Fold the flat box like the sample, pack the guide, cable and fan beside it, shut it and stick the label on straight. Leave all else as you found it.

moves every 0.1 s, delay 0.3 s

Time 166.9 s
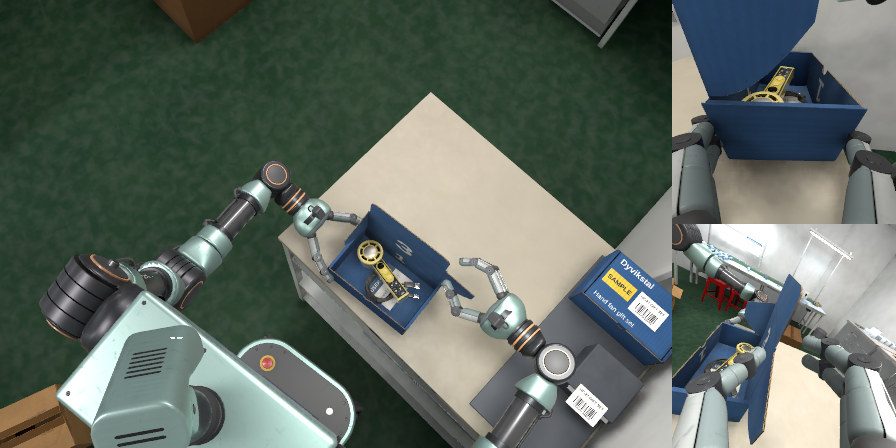C574 R558800312434518573558451565040t500471646i512528646m488528646e547792207 L507844334572531438435500424126t500572646i512428646m488430647e422799308

R490498505516501480500
R491498502518501478500
R492496501519501477500
R492496498518503475500
R492496496517505473500
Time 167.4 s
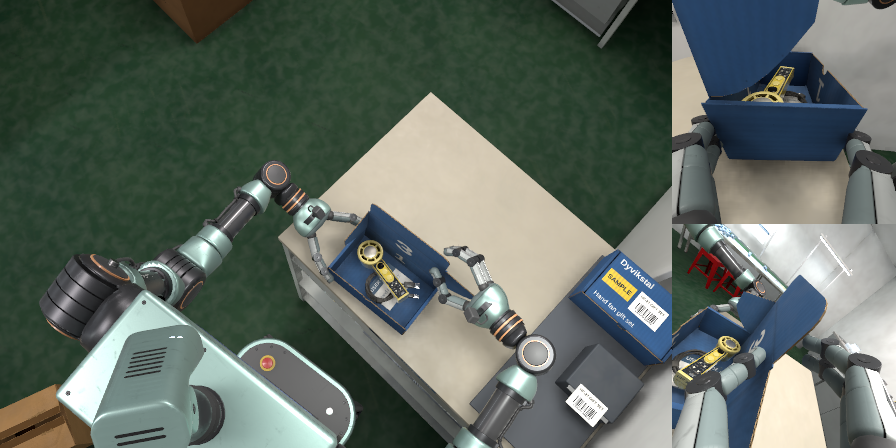C574 R553801317438518576547431555040t500471646i512528646m488528646e541795210 L507844334572531438435500424126t500572646i512428646m488430647e422799308

R492496494516506473500
R492497494516506473500
R492499495515505472500
R492500497514504470500i500499500 Lt500485504i500511503m500516503
R491500497513504469500t500503499
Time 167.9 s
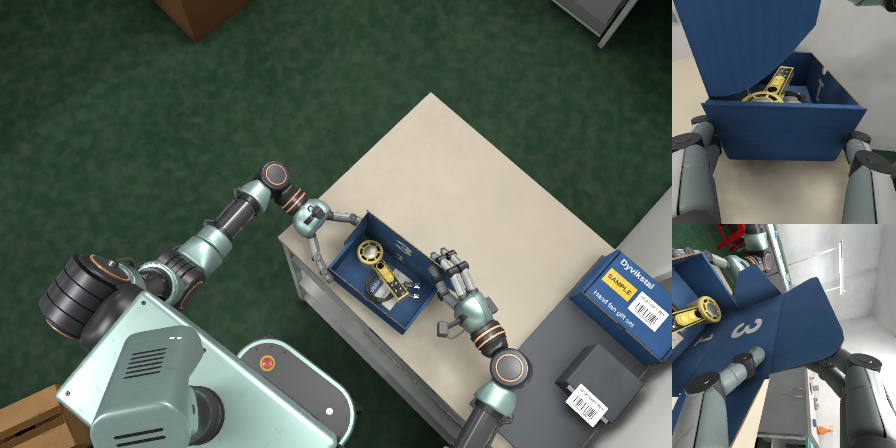C574 R550799317451519585510404527041t500470646i512529646m488528646e535796200 L507844334572531438435500424126t500572646i512428646m488430647e422799308

R491501497512504469500
R492502498510504470500i500498500
R492503499509504469500t500502500
R491504499508503468500i500497500
R492505499508503467500 Lm500517504
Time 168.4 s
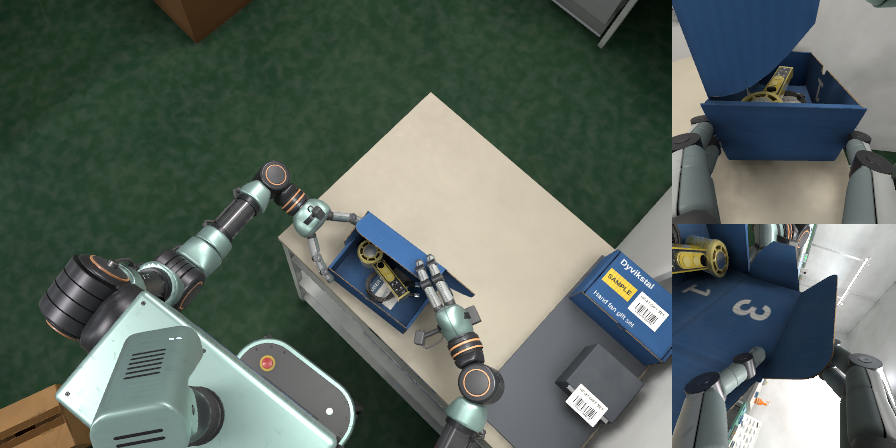C574 R546799315468518593460409505041t500471645i512529646m488528646e525797192 L507844334573531439435500424126t500572646i512429646m488430646e422799308

R493506500507504467500
R494506500505504470500t500499501i500498501
R495504500502503481500t500498501
R499501498500501495500i500500501
R509497490497497515500t500498500 L500499499
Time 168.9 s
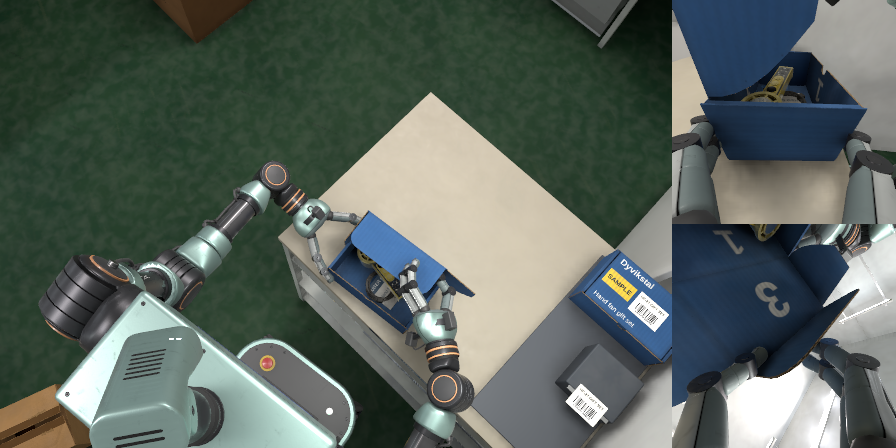C574 R543802314486518597416445498037t500473645i512527646m488528646e509798190 L507844334573531439436500424126t500572646i512429646m488430646e422799308

R519494480494494531500t500497500
R524495475492493538500t500498500i500499499
R525497474489494541500i500499499
R526501474484496543500t500501500
R526504475480498544500
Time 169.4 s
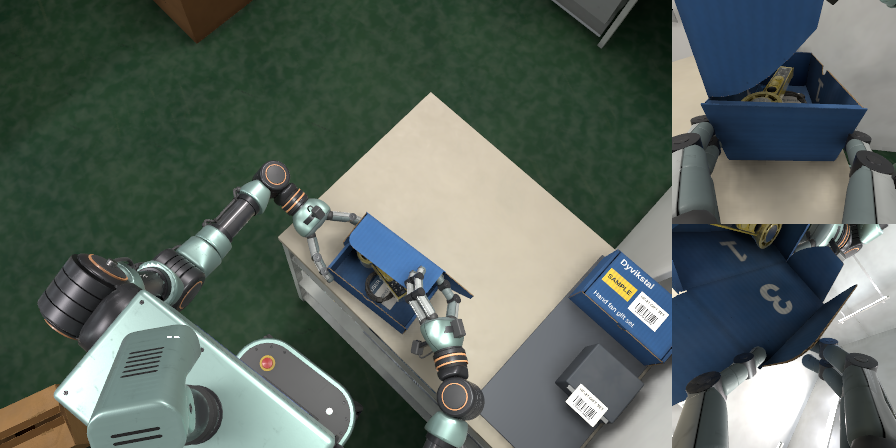C574 R547802309480519596424435498040t500471645i512528648m488528646e517795184 L507844334572531439435500424126t500572646i512429646m488430647e422799308

R525507478478498544500i500500499
R524509480477498545500
R520511485475500544500i500501500
R516512490473502542500 Lt500486504i500510503m500518504
R512513494470503539500
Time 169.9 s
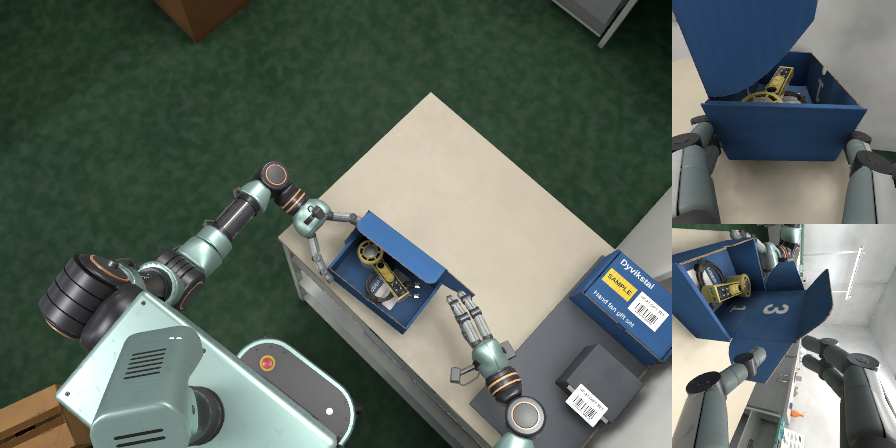C574 R560804296457524587493403524039t500471645i512527646m488528646e546781176 L507844334572531439435500424126t500572646i512429646m488430647e422799308

R511514496468503539500
R510516499467503539500
R508517501469503536500
R504511501480502523500
hold
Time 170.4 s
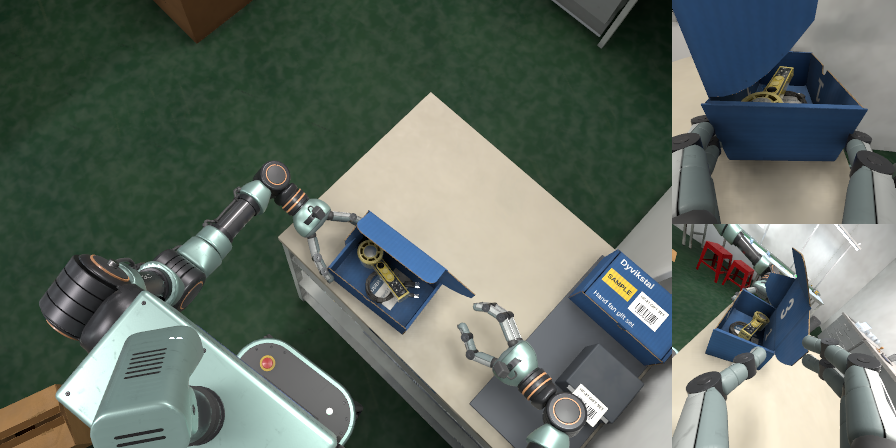C574 R568811292440528575556447564039t500471645i512528647m488528646e551783186 L507844334572531439435500424126t500572646i512429646m488430647e422799308

hold
hold
R517502517499499499500
R533506534497499500500
R532505540497498500500
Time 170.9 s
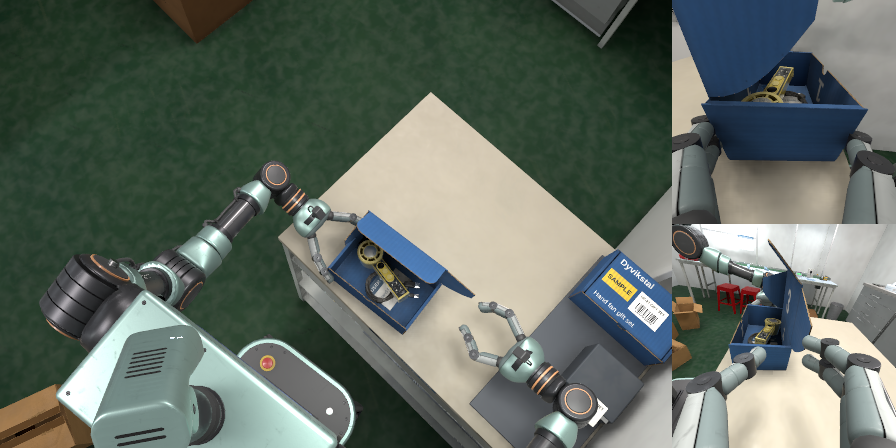C574 R570815292434527570568480571039t500471645i512528647m488528646e552786196 L507844334573531439435500424126t500572646i512429646m488431647e422799308

R521504535497498500500
R506501526498498499500
R493499519498499499500 Li500508503
R482499515
R475499513
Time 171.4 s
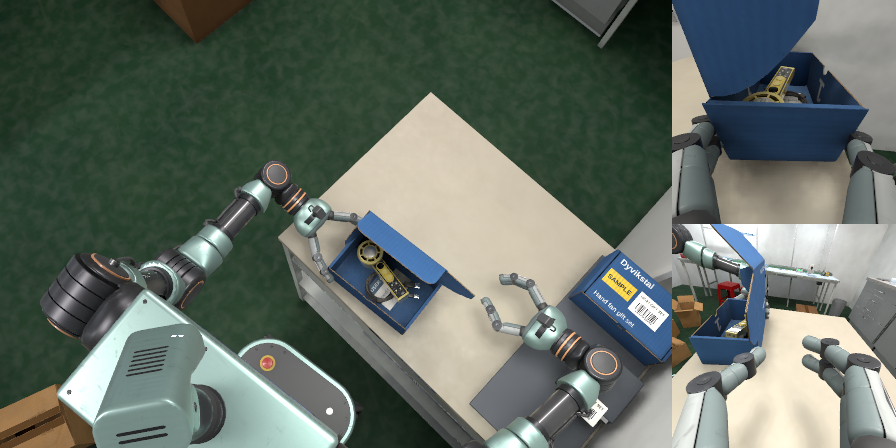C574 R582818308432530567565484574039t500471645i512528647m488528646e558784221 L508844334572531438435500424126t500573646i512430646m488431647e422799308

R475499502
R479498489500500500500
R481499483499499501500
R480500483498498502500t500499500
R478500489496498504500
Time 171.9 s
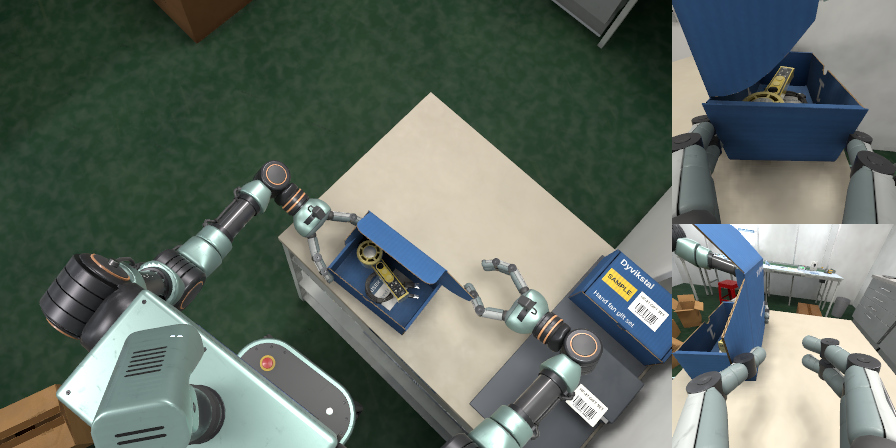C574 R574818314432531566565484575039t500471645i512528647m488528646e554787224 L508844334572531438435500424126t500573646i512429646m488431647e422799308

R476501495494499506500
R475501502493500506500
R476501507494501506500
R476501510
R478499512501499500500t500498500
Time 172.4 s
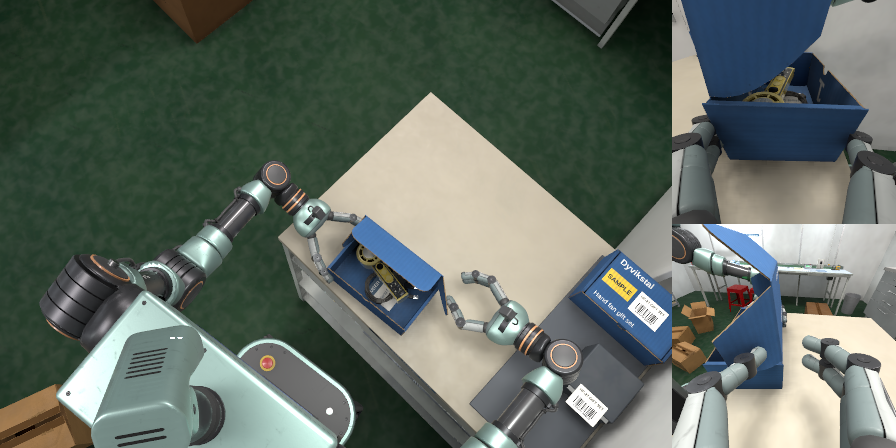C574 R562819307428531562564494577039t500472645i512528647m488528646e548791215 L507844334572531438435500424126t500573646i512429646m488431647e422799308

R481496514510495491500 Li500508503m500518505
R485493516520492483500
R488491515525490479500
R491491513526489478500t500500501
R493492511527489477500
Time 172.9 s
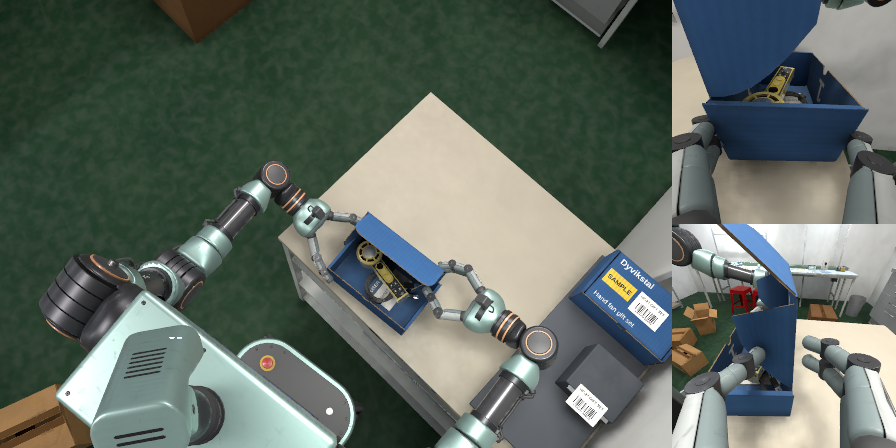C574 R551818314427531561560486579040t500470645i512528647m488528646e542795218 L507844334572531438435500424126t500573646i512429646m488431647e422799308

R495492510526489478500
R496493508526489478500
R497494506525489479500t500501500
R498496504516493486500t500502499
hold
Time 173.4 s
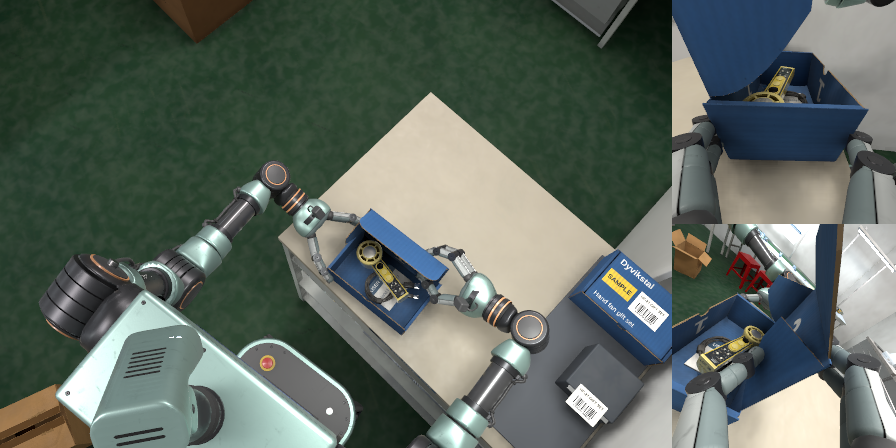C574 R548814320427531561528432568042t500469646i512528647m488528646e539796223 L507844334572531439435501424126t500573646i512429646m488431648e422799308

R499499500502500499500t500503499
R499499499499501501500
R499501496488505510500t500504499
R500504493476510520500
R502507489469513526500 Li500507502m500519504
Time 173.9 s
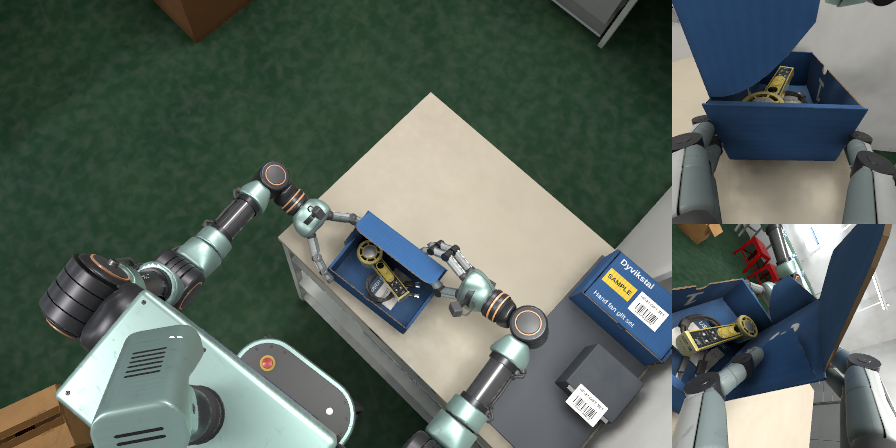C574 R547814322428531562511417554042t500469646i512528647m488528646e538796225 L507844334573531439436501423126t500573646i512429646m488431647e422799308

R506508486467514528500t500502500
R512509481467514528500
R517509478469513526500
R525505477478510518500t500499500
R531501479489506509500
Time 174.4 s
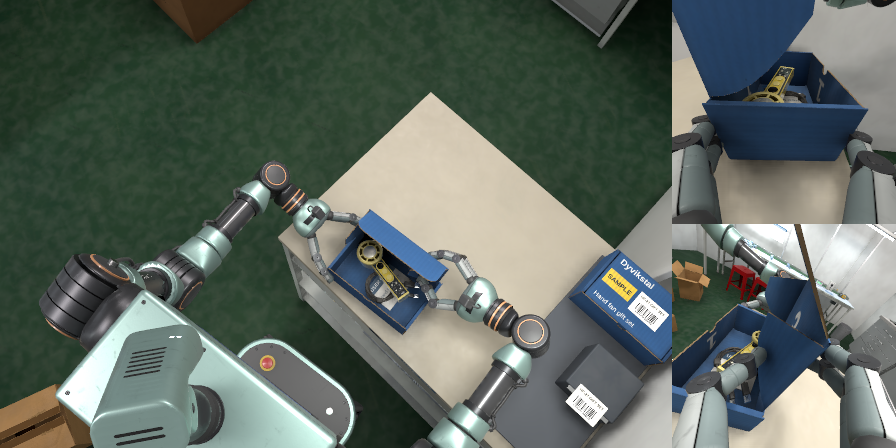C574 R549817317427531561549462578038t500472645i512528647m488528646e539796221 L507844334573531439436501424126t500573646i512429646m488431647e422799308

R524499485496503504500t500498500
hold
hold
hold
hold
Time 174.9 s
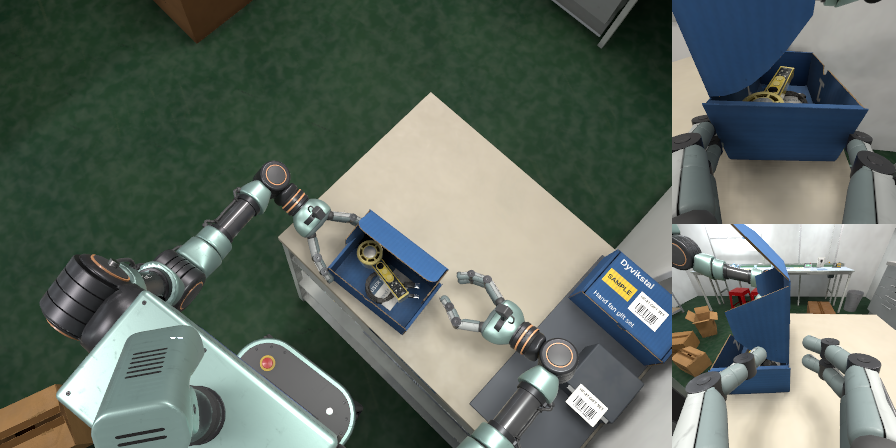C574 R561819307428531562565497576039t500471645i512528647m488528646e547792215 L508844334573531439435501424126t500573646i512429646m488431647e422799308

hold
R502491498490507503500t500492500i500508500m500508500
R505481497479513507500
R506476497475516508500
R505475498475516509500
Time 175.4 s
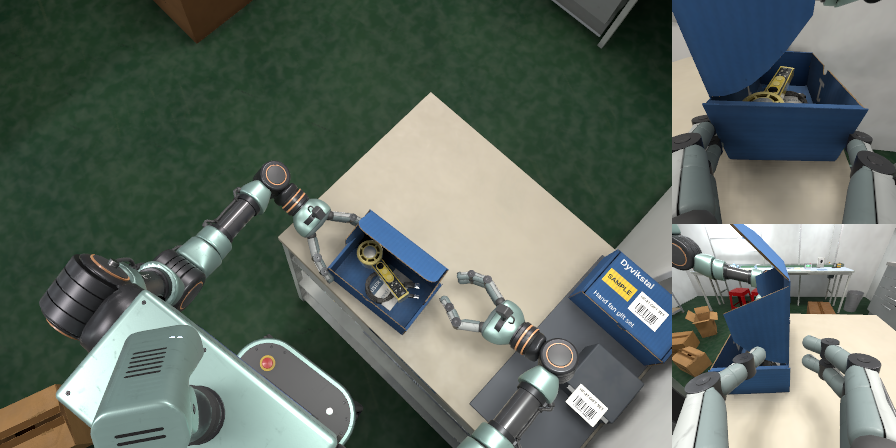C574 R561819307428531562564497576040t500471645i512528647m488528646e547792215 L508844334573531439435501424126t500573646i512429646m488431647e422799308

R503475499475517509500
R502474500474517509500
R500472501474517510500
R499471502476515509500
R496469505484510506500
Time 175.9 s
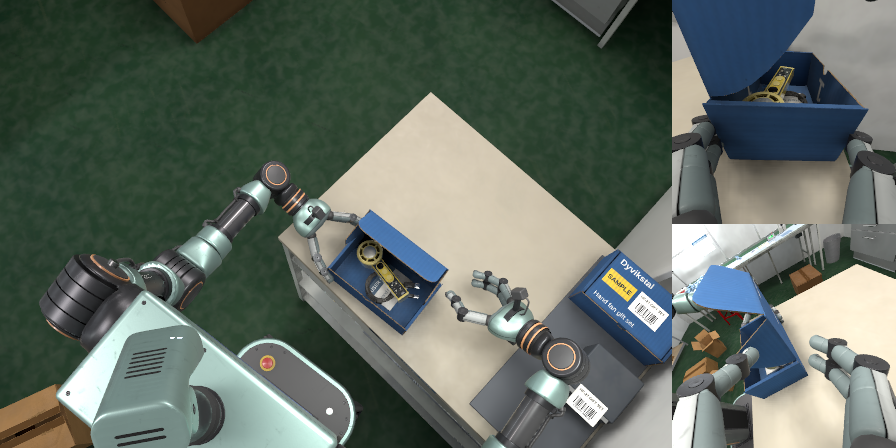C574 R564807307441550563581538545055t500463645i512536647m488535646e551789207 L507844334573531439435501424126t500573646i512429646m488431647e422799308

R492468509492505503500
R487477513
R481488517
R475499519
R472506518
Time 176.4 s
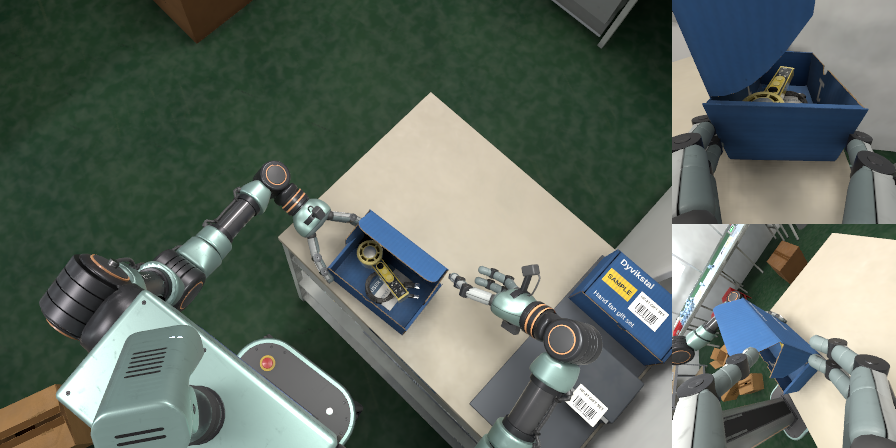C574 R563794309446562557581556516055t500463645i512536647m488535646e555787213 L507844334573531439435501424126t500573646i512429646m488431647e422799308

R477511512
R485514504
R490514498501499499500
R491512496502498498500
R491506494506494494500
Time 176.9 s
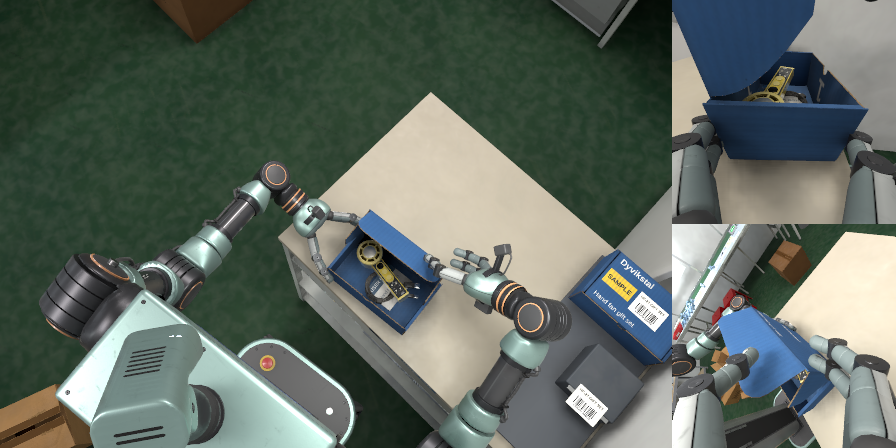C574 R551794318446562557581556516055t500463645i512536647m488535646e545793225 L507844334573531439435501424126t500573646i512429646m488431647e422799308

R490503492509491490500
R491500491510489489500
R492500492510488489500
R493504495510488489500
R493509497510488489500
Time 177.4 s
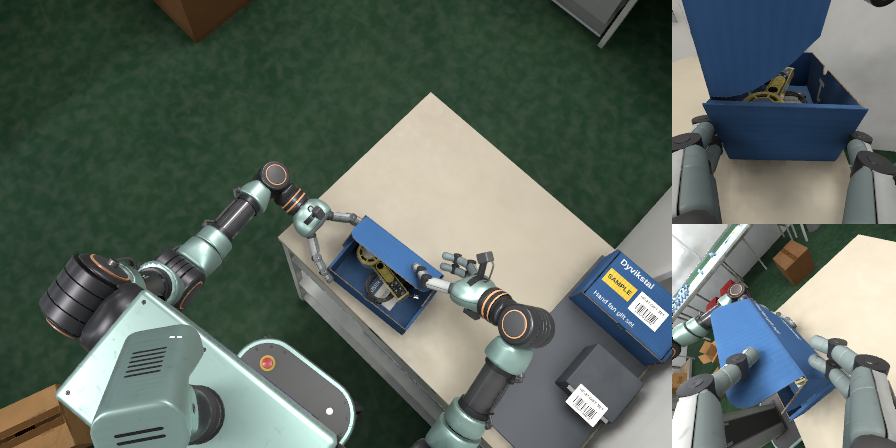C574 R547799316446562557584548527055t500463645i512536647m488535646e539796221 L507844334572531439435501424126t500573646i512429646m488431647e422799308

R493512497509489490500t500500501 Li500505502
R493514495507491491500
R493516494506493492500
R493516494506494492500
R493515493506494493500
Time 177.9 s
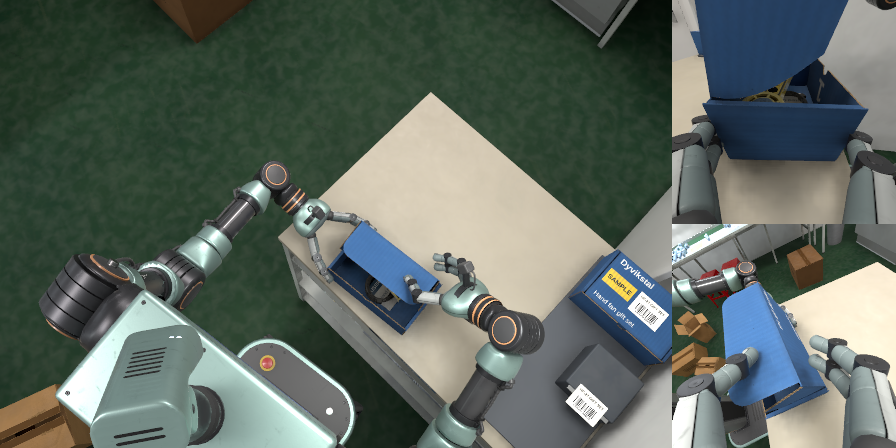C574 R544802314446562557583524551056t500463645i512536647m488535646e536797218 L507844334572531439435501424126t500573646i512429646m488431647e422799308

R492515492506493492500
R492514492507491490500
R491514492508490489500t500502499
R491514492508489488500
R491512492508490489500
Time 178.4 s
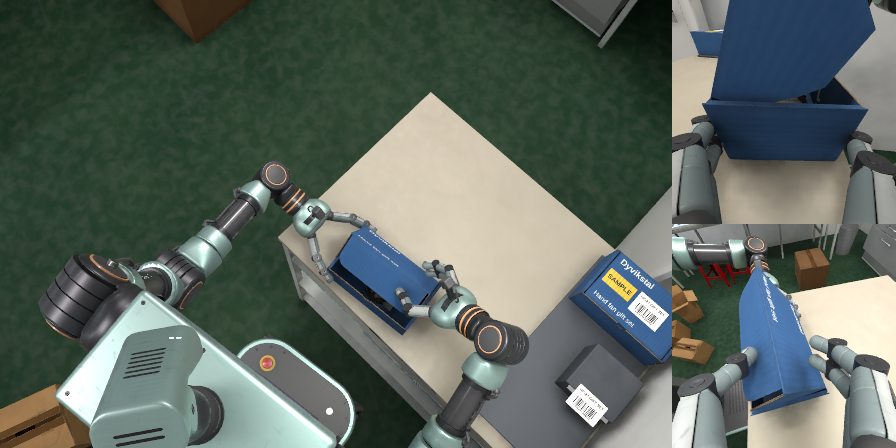C574 R540811310448563557577505564057t500462646i512536647m488535646e530799213 L507844334572531439435501424126t500573646i512428646m488431647e422799308

R494506495505494493500
hold
hold
hold
R498505498504496496500
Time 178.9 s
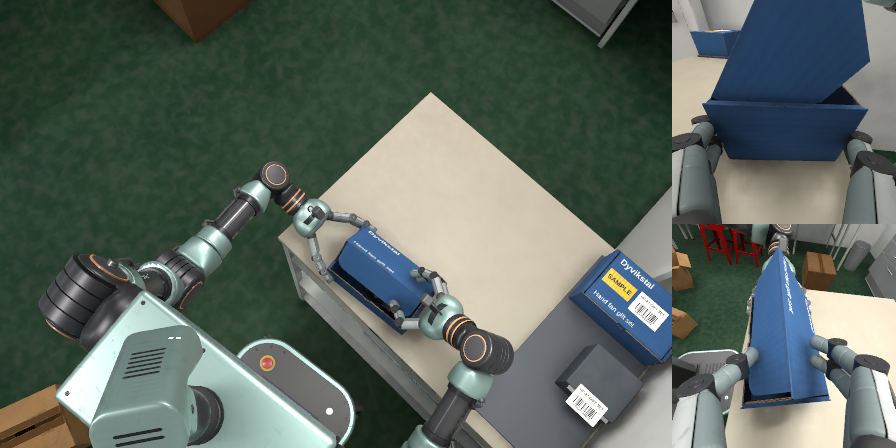C574 R536817307450565557565485574056t500463645i512536647m488536646e524800209 L507844334572531439435501424126t500573646i512428646m488431647e422799308

R496510497507492492500m500499501
R495513496508490490500
R495513496507490490500
R496512495505493492500
R497511494503496495500m500498500
R498507495
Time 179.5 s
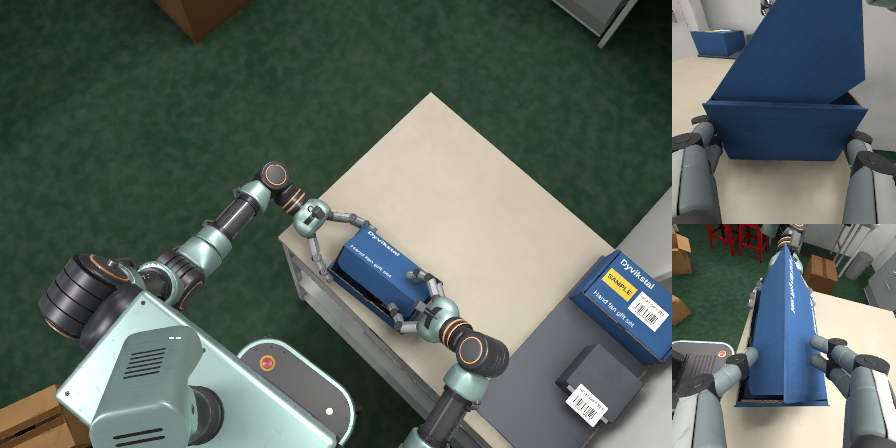C574 R535820306451565558556473578056t500463645i512536647m488537647e521801207 L507844334573531439435501424126t500573646i512428646m488431647e422799308

R499503498
Rt500502500m500497499
Rm500496499
R500500499
R498501494498503503500
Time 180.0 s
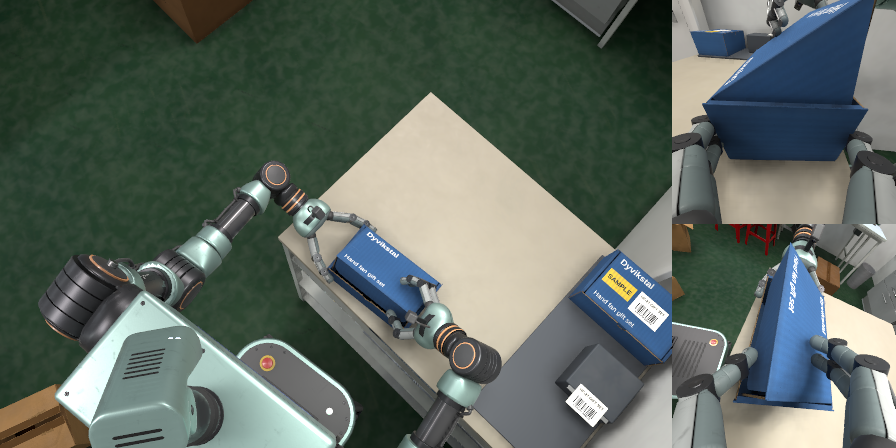C574 R534824304452566558548464580058t500462645i512536647m488538647e519801205 L507844334573531439435501424126t500573646i512428646m488431647e422799308

R496502489497507507500m500495500
R493501488494511511500t500503500
R490500490491514513500t500501500
R489500493490514513500t500499500m500494499
R488502494490514513500m500494499
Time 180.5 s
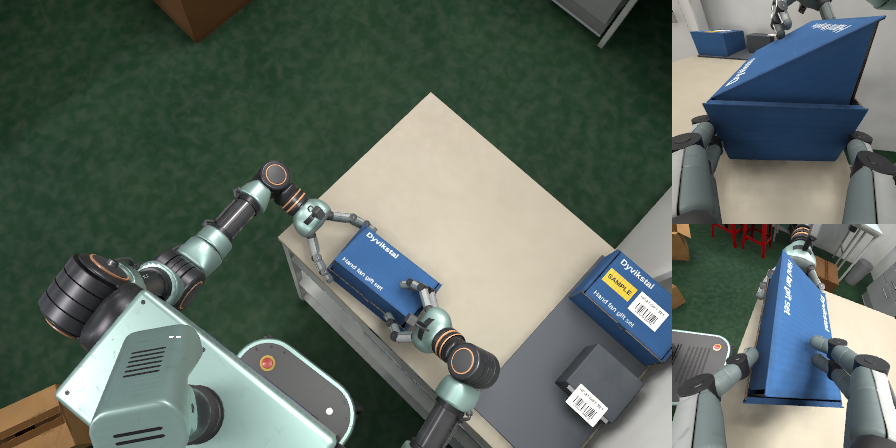C574 R533825302452565559555469578057t500463645i512536647m488538647e519800202 L507844334572531439435501424126t500573646i512429646m488431647e422799308

R490505494491512511500
R491509494492510509500
R495510496495505505500
R497510498m500496500
R499506499m500496500
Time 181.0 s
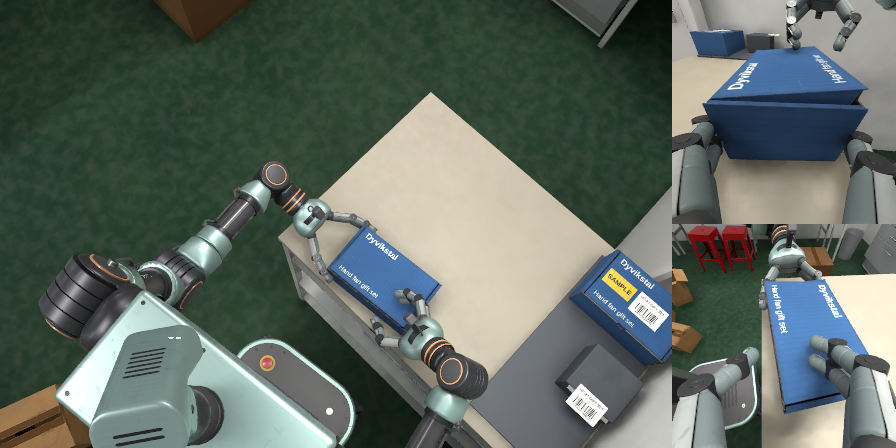C574 R528826299452564560575494566055t500463645i512536647m488535646e514800197 L507844334572531438435501424126t500573646i512429646m488431647e422799308

hold
Rm500497501
R499502498
R499500498
R499499499m500497500
R500497500m500497500
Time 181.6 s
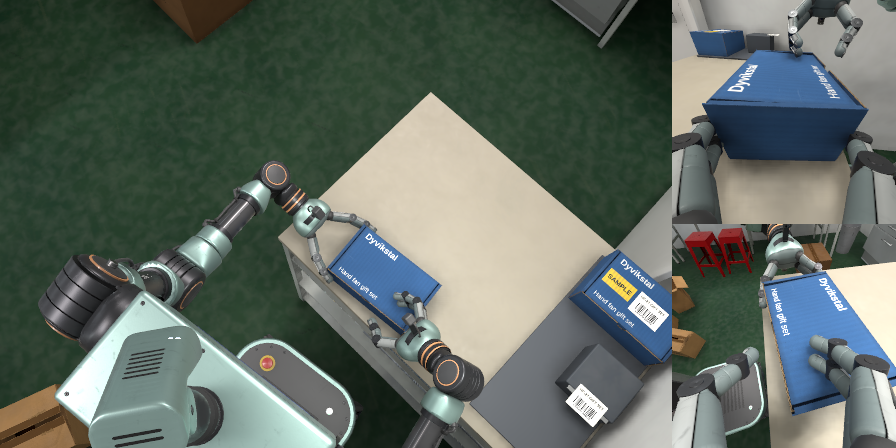C574 R527829298452564560578499563055t500463645i512536647m488535646e512800197 L507844334572531438435501424126t500573646i512428646m488431647e422799308

R500494500
R501490499m500499500
R502487497m500502500
R505483494m500503500
R507481493
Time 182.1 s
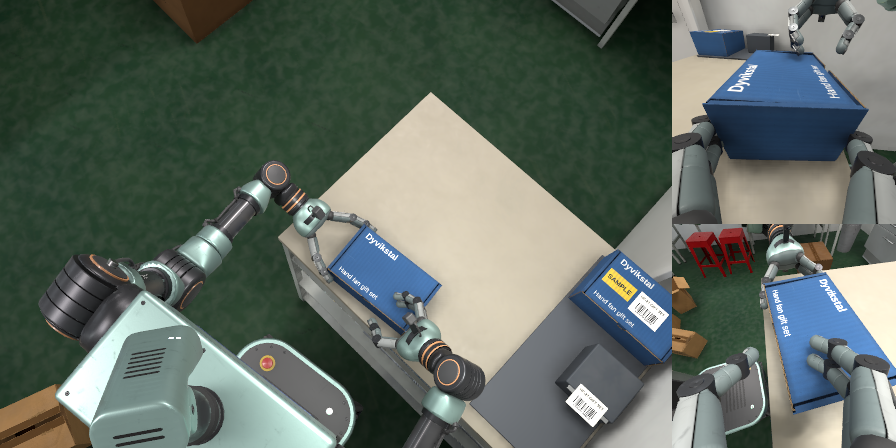C574 R527827298452565559578500563054t500463645i512536647m488533647e512800197 L507844334572531438435501424126t500573646i512429646m488431647e422799308

R505487495
hold
hold
hold
hold
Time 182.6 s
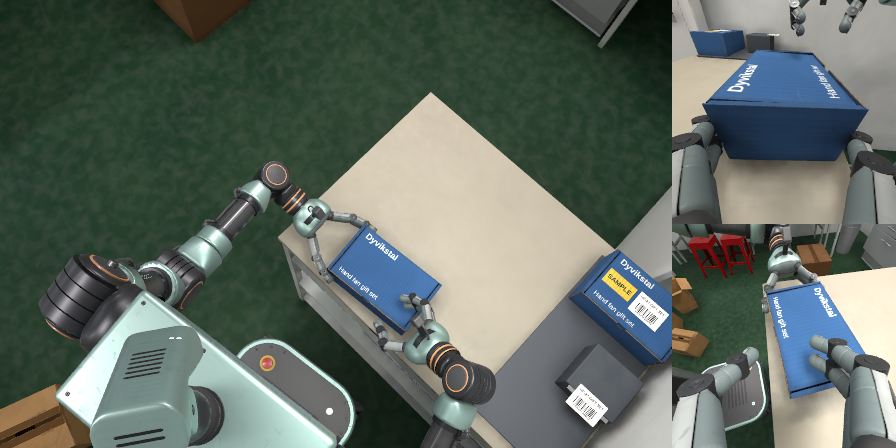C574 R530820295452565559578500563056t500463645i512536647m488536647e519798193 L507844334572531438435501424126t500573646i512429646m488431647e422799308

hold
R501500499
hold
hold
hold
hold
